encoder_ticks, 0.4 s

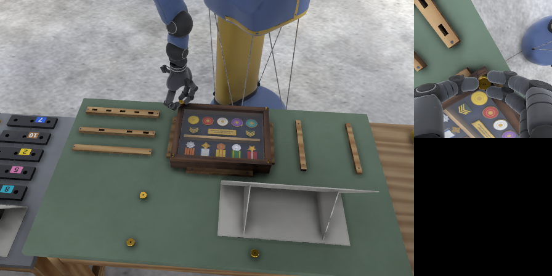R joints 17 130 -54 129 -44 12 6, 310 -709 62, 0 0 -100, -23 97 0, 13, tips 0 -19 158, 15 16 159, -15 17 160. Torso joints 631. Base. Camera 1185 -1227 1094, -51 38 -78, 59 81 1
2245,3525,1438,3516,1551,2186,2115,13,0,-19,158,15,16,159,-15,17,160,631,0,0,2048

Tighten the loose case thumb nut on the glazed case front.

2286,3508,1432,3517,1510,2181,2615,0,0,-14,156,15,14,158,-15,12,157,631,0,0,2048
